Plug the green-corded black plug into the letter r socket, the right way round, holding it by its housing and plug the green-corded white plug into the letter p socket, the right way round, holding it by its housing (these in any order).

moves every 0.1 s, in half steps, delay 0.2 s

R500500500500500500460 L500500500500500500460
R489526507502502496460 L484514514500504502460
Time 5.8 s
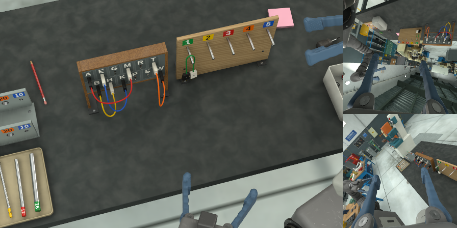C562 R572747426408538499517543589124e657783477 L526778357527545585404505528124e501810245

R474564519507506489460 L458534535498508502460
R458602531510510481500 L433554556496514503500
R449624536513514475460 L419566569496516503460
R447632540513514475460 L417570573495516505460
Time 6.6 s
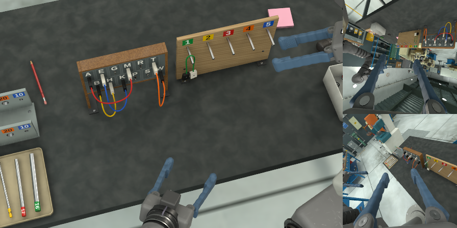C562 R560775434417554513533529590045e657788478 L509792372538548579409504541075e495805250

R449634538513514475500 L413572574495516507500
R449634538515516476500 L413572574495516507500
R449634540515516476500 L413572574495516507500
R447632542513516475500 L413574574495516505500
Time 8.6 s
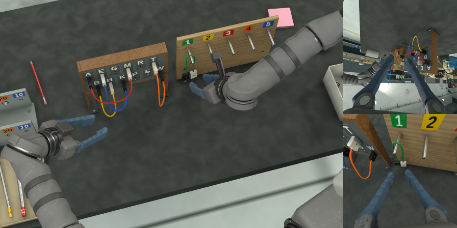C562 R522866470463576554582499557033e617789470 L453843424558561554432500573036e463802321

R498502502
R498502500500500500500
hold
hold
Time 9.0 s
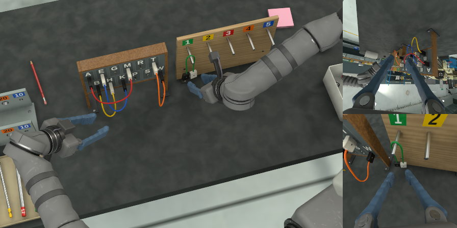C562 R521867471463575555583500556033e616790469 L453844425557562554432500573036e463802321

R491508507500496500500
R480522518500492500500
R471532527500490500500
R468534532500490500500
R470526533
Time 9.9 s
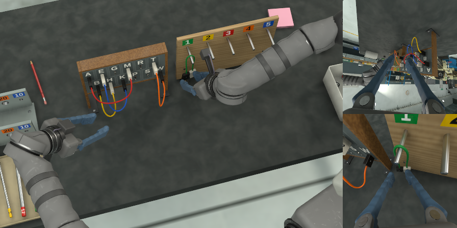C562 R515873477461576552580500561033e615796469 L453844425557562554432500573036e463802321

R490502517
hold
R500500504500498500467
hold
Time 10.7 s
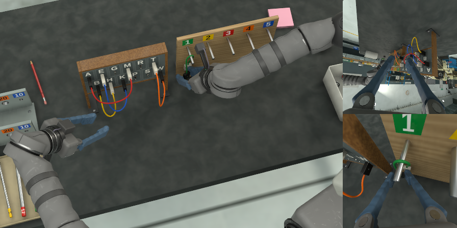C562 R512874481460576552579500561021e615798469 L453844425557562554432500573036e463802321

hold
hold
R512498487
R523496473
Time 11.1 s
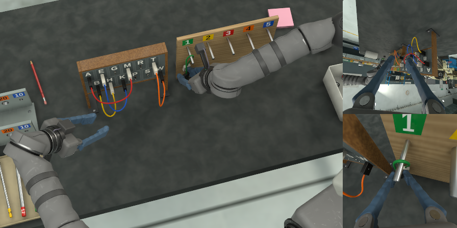C562 R512874481460576552579500561021e615798469 L453844425557562554432500573036e463802321

R537492456
R547486447
R551474446500500500500
R551458448500498500500
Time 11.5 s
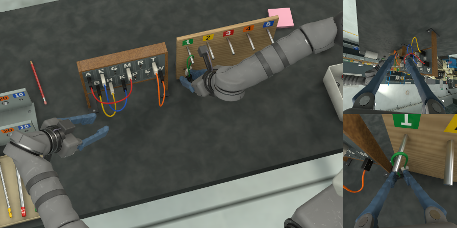C562 R516873477460575552579500562021e617796470 L453844425557562554432500573036e463802321

R542436455500496500500
R533414464500494500500e530432502
R524400469498490498500
R515394472498484498500
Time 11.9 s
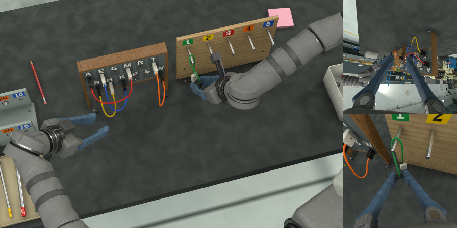C562 R523866469458575552578500563021e621789472 L453844425557562554432500573036e463802321

R504398468498476498500
R494408465500466498500
R481420459500456500500
R473430455500446500500
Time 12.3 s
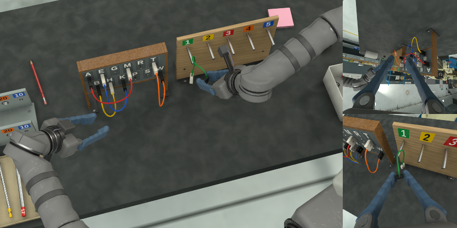C562 R526850464455576547572500570021e627779472 L453844425557562554432500573036e463802321

R465438452498440500500
R460442449498434500500
R458444449498432500500
R458446447498432500500
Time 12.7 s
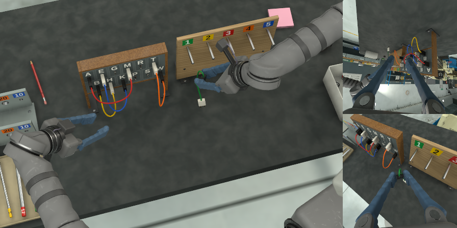C562 R522839457444576533550499587021e633777473 L453844425557562554432500573036e463802321

R460446447498434502500
R462446449498436502500
R467450456500442502500e492500499
R472458460500450502500e488498497
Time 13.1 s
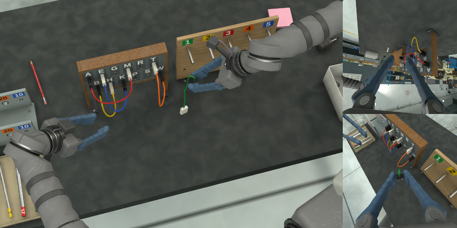C562 R515831449437577510516500599021e634777473 L453844425557562554432500573036e463802321

R481470472500464502500
hold
hold
hold
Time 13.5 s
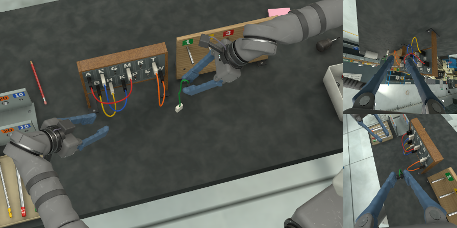C562 R511824443436576494490500600021e632777473 L453844425557562554432500573036e463802321

hold
hold
hold
R500500498
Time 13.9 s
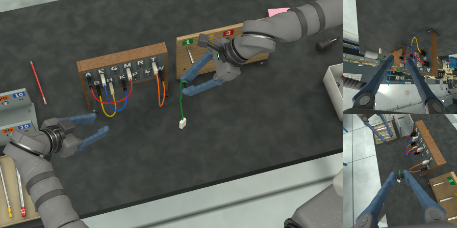C562 R511824443436576492488500599021e632777473 L453844425557562554432500573036e463802321

R497500492502496500500
R492498481504490500500
R488498468506482501500e483486492
R483496454508474501500e477478487
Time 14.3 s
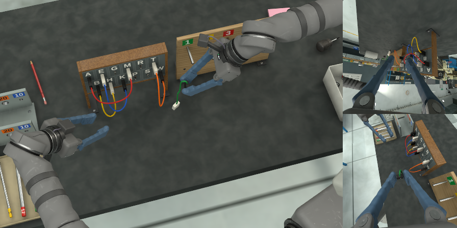C562 R511824442436576492487500599021e632777473 L453844425557562554432500573036e463802321

R479494439512466503500e470470482
R475490424514458504500e463464475
R470486410517452506500e457456469
R468478399521446511500e452448462
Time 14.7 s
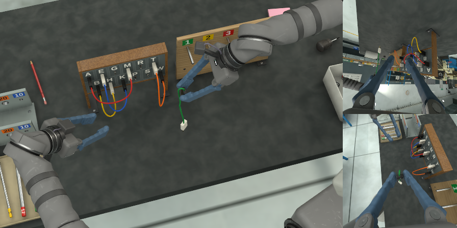C562 R508823435437576486473495596021e627773470 L453844425557562554432500573036e463802321

R465468391526440515500e451436452
R463456385530436520500e453424442
R461446387533436526500e458412433
R458438398534440532500e469404426
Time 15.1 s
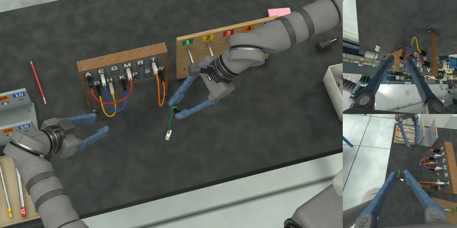C562 R503820419438575477447482583021e620764463 L453844425557562554432500573036e463802321

R458432416534446538500e479402421
R457432436531454542500e491408422
R459434457531462544500e499416427
R460440477529472544500e504428434
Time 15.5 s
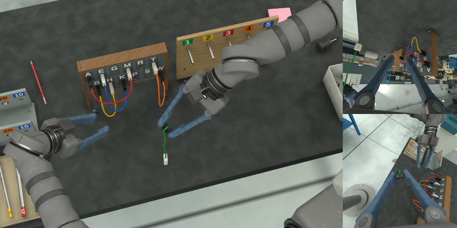C562 R496810404435569470429458557021e616749451 L453844425557562554432500573036e463802321

R463448494527480544500e505440442
R465456508525488543500e506454452
R465464520523494543500e504466464
R466472530523500541500
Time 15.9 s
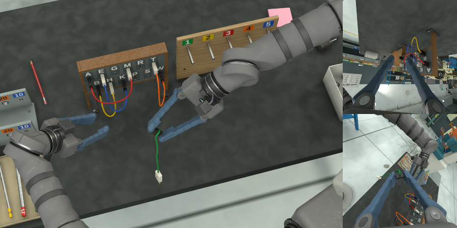C562 R490801399425558468434435537021e616739442 L453844425557562554432500573036e463802321

R467480540523506541500e497496492
R470490549523512541500e494514513
R473500559523520541500e492536535
R478512568526526537500e487560555
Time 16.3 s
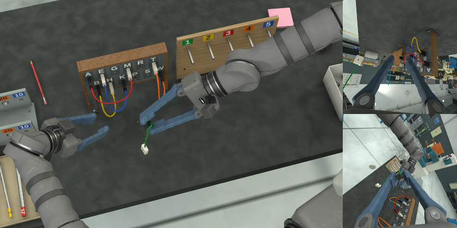C562 R484797404412541475453416527021e616737439 L453844425557562554432500573036e463802321

R484522571524530535500e484580569
R488530569525532529500e481598574
R494536566521532527500e479610576
R499538562521534523500e478618570
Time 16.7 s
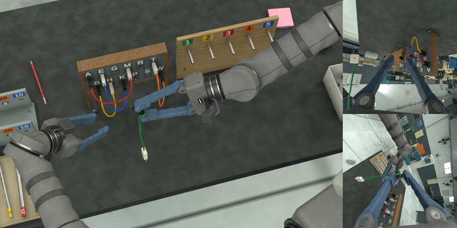C562 R481798413404527490472406521021e614747449 L453844425557562554432500573036e463802321

R503540559520532520500e479624562
R508540555518532516500e477624554
R510540552516530516500e481622544
R512540548514530514500e482616534
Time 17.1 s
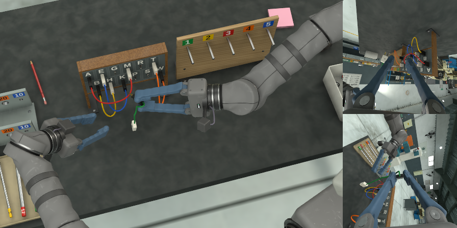C562 R481804423402515509486402514021e610765459 L453844425557562554432500573036e463802321

R515540542515528512500e483608524
R516538538513526510500e484598516
R516536532513524510500e486586512
R517532528511520507500e489574507
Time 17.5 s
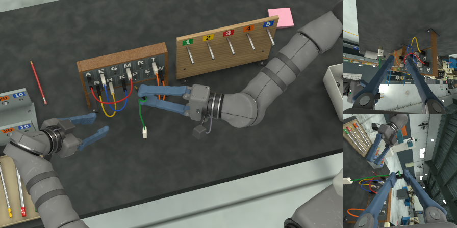C562 R483811430403507525495400507021e608782464 L453844425557562554432500573036e463802321

R515528524509518505500e491562505
R512522520505514505500e494550503
R509516513504510502500e494536501
R505510509504508502500
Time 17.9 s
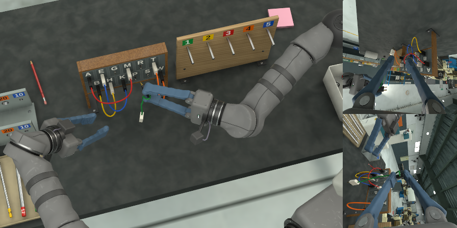C562 R485816435407501536499400501021e607792465 L453844425557562554432500573036e463802321

hold
hold
hold
hold
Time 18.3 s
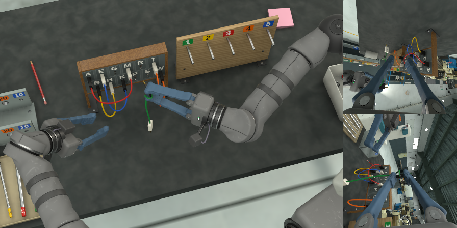C562 R486817436408500539500400500021e606796464 L453844425557562554432500573036e463802321

hold
hold
hold
hold
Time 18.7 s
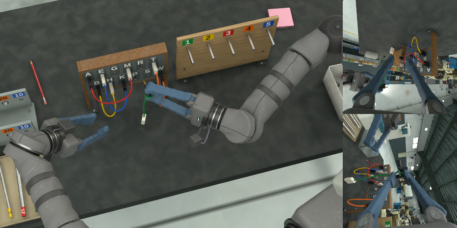C562 R486817436408500540500400500021e606796464 L453844425557562554432500573036e463802321

hold
hold
hold
hold
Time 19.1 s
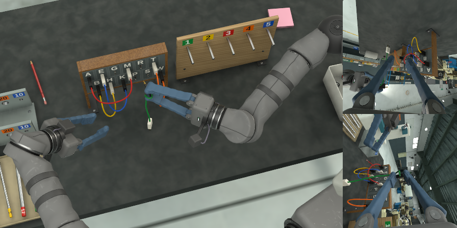C562 R486817436408500540500400500021e606796464 L453844425557562554432500573036e463802321

hold
hold
hold
hold
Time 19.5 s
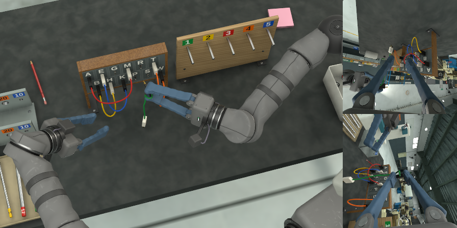C562 R486817436408500540500400500021e606796464 L453844425557562554432500573036e463802321

hold
hold
hold
hold
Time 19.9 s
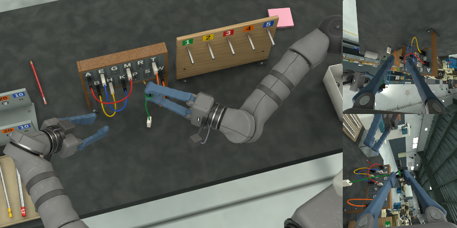C562 R486817436408500540500400500021e606796464 L453844425557562554432500573036e463802321

hold
hold
hold
hold
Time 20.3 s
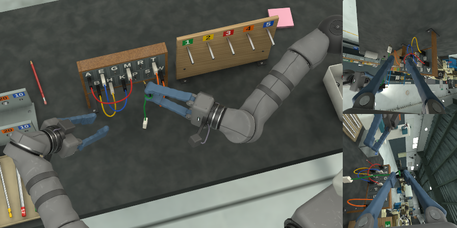C562 R486817436408500540500400500021e606796464 L453844425557562554432500573036e463802321

hold
hold
hold
hold
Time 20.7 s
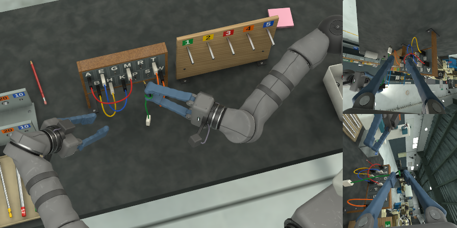C562 R486817436408500540500400500021e606796464 L453844425557562554432500573036e463802321

hold
hold
hold
hold
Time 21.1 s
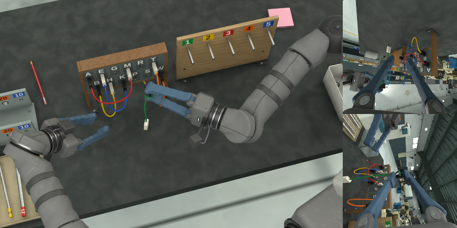C562 R486817436408500540500400500021e606796464 L453844425557562554432500573036e463802321

hold
hold
hold
hold
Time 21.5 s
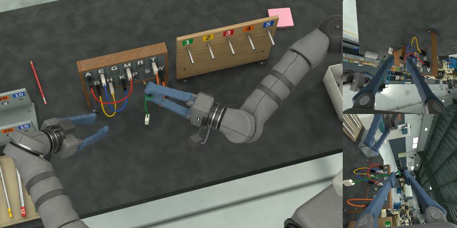C562 R486817436408500540500400500021e606796464 L453844425557562554432500573036e463802321

hold
hold
hold
hold
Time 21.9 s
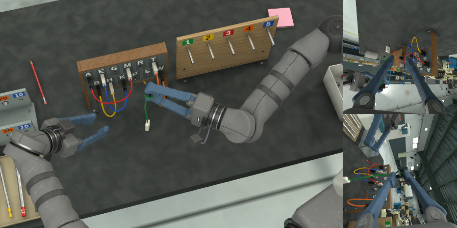C562 R486817436408500540500400500021e606796464 L453844425557562554432500573036e463802321

hold
hold
hold
hold
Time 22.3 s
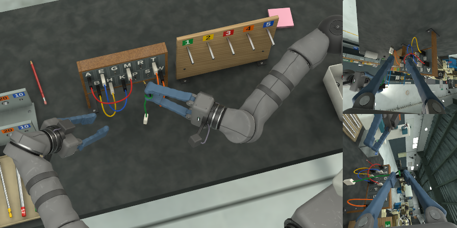C562 R486817436408500540500400500021e606796464 L453844425557562554432500573036e463802321

hold
hold
hold
hold
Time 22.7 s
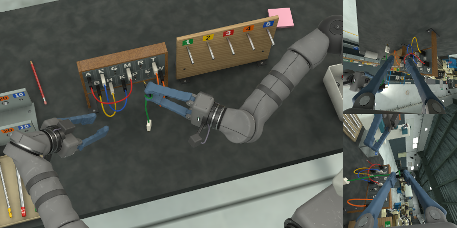C562 R486817436408500540500400500021e606796464 L453844425557562554432500573036e463802321

hold
hold
hold
hold
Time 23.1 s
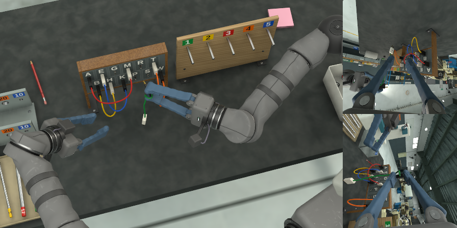C562 R486817436408500540500400500021e606796464 L453844425557562554432500573036e463802321

hold
hold
hold
hold
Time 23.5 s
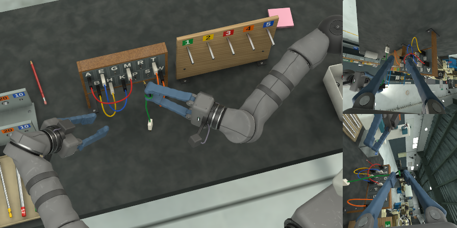C562 R486817436408500540500400500021e606796464 L453844425557562554432500573036e463802321

hold
hold
hold
hold
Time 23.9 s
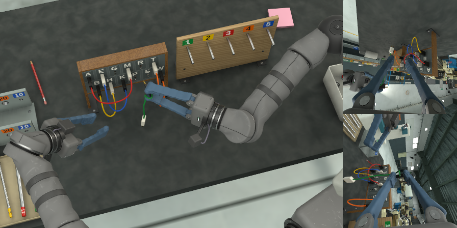C562 R486817436408500540500400500021e606796464 L453844425557562554432500573036e463802321

hold
hold
hold
hold
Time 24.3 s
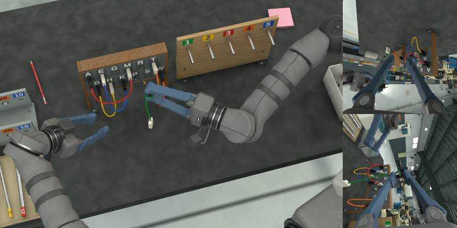C562 R486817436408500540500400500021e606796464 L453844425557562554432500573036e463802321

hold
hold
hold
hold
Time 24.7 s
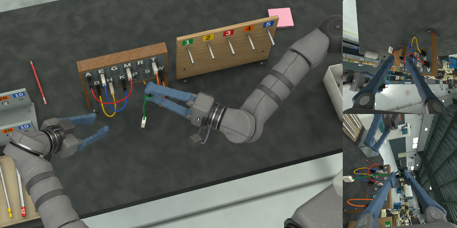C562 R486817436408500540500400500021e606796464 L453844425557562554432500573036e463802321

hold
hold
hold
hold
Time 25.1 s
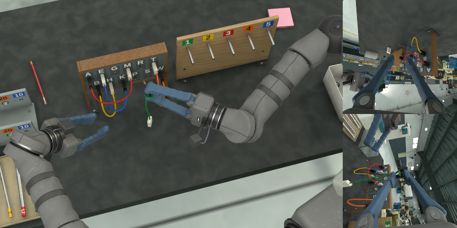C562 R486817436408500540500400500021e606796464 L453844425557562554432500573036e463802321

hold
hold
hold
hold
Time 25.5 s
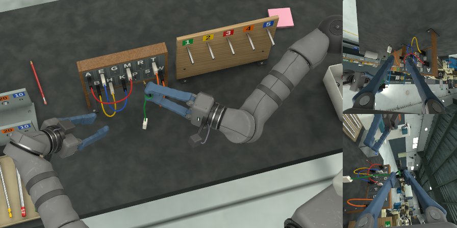C562 R486817436408500540500400500021e606796464 L453844425557562554432500573036e463802321

hold
hold
hold
hold
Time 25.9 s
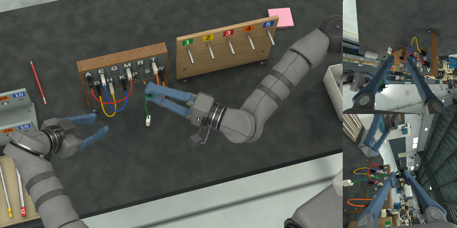C562 R486817436408500540500400500021e606796464 L453844425557562554432500573036e463802321

hold
hold
hold
hold
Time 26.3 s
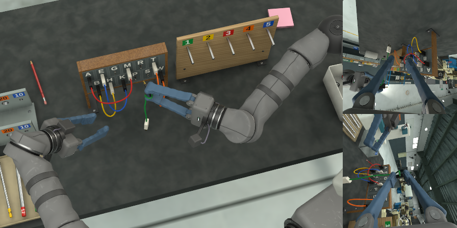C562 R486817436408500540500400500021e606796464 L453844425557562554432500573036e463802321

hold
hold
hold
hold
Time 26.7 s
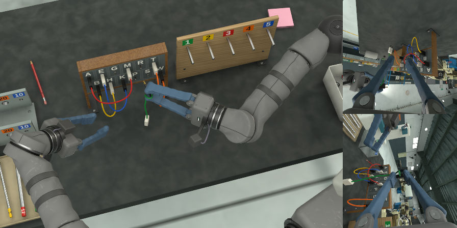C562 R486817436408500540500400500021e606796464 L453844425557562554432500573036e463802321

hold
hold
hold
hold
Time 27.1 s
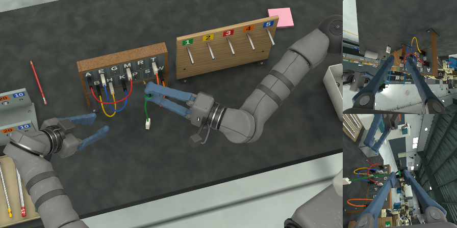C562 R486817436408500540500400500021e606796464 L453844425557562554432500573036e463802321

hold
hold
hold
hold
